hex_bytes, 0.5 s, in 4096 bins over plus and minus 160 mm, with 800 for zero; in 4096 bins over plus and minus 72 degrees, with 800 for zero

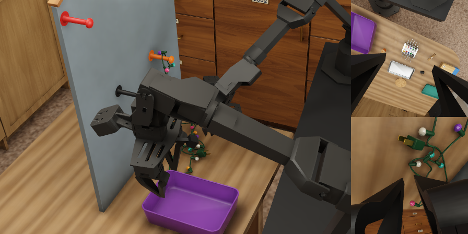R 9 1109 1324, -23 94 26, -96 -19 -19, 15. L -76 722 742, 2 100 2, -31 3 -95, 66. Camera 1177, -5 62 78, 100 8 0

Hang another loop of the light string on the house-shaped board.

73888CA79748854617C50800800800800800800000
